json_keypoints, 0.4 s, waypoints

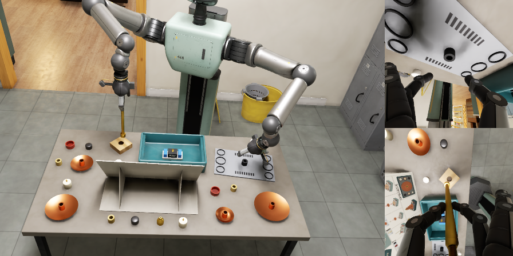R 493 -208 264, 1 0 -100, -93 -37 -1, 7, tips 0 -13 144, 23 92 138, 0 11 146, -23 91 138. L 373 396 89, -38 -34 -86, 66 -75 0, 63, tips 0 41 145, 23 -100 131, 0 -40 147, -23 -102 129. Base. Camera 1630 401 1245, -74 -17 -65, -30 95 9
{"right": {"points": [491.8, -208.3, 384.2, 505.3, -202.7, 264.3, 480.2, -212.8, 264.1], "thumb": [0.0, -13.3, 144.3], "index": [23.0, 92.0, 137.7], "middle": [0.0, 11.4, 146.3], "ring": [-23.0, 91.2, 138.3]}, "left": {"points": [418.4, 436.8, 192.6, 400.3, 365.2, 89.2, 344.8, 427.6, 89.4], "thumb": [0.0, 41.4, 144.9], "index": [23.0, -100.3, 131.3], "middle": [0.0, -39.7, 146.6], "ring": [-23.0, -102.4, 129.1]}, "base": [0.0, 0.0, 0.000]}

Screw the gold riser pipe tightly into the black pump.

{"right": {"points": [480.3, -101.5, 399.3, 489.8, -97.5, 279.3, 472.0, -106.7, 279.3], "thumb": [0.0, 6.0, 134.4], "index": [23.0, 86.0, 141.7], "middle": [0.0, -19.6, 128.3], "ring": [-23.0, 81.7, 143.0]}, "left": {"points": [418.6, 437.5, 192.1, 400.7, 365.6, 88.8, 344.9, 428.4, 88.9], "thumb": [0.0, 41.7, 145.0], "index": [23.0, -102.4, 129.2], "middle": [0.0, -40.1, 146.6], "ring": [-23.0, -103.3, 129.0]}, "base": [0.0, 0.1, 0.000]}
